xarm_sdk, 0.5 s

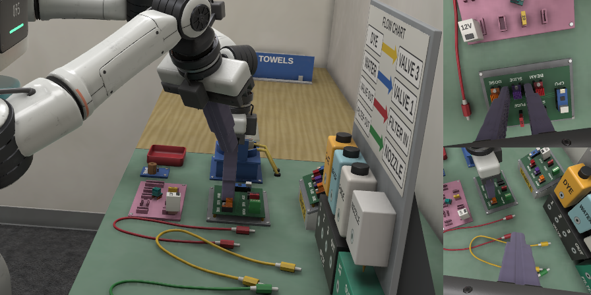R 517 -193 1065, 33 47 -82, 83 -56 1, 0. L 545 33 891, 1 0 -100, 8 100 0, 25. Base. Camera 430 -1187 1380, 7 95 -31, 100 -5 7
right.set_servo_cartesian([517.1, -192.7, 1064.7, 179.6, -35.0, 56.1])
right.set_gripper_position(0)
left.set_servo_cartesian([544.6, 33.0, 891.4, -179.9, 0.6, 175.6])
left.set_gripper_position(168)
base.move(0.0, 0.0, 0.0)

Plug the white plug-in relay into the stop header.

right.set_servo_cartesian([517.0, -192.6, 1064.6, 179.6, -35.0, 56.1])
right.set_gripper_position(1)
left.set_servo_cartesian([502.3, 13.2, 925.6, -179.8, -10.5, 177.5])
left.set_gripper_position(214)
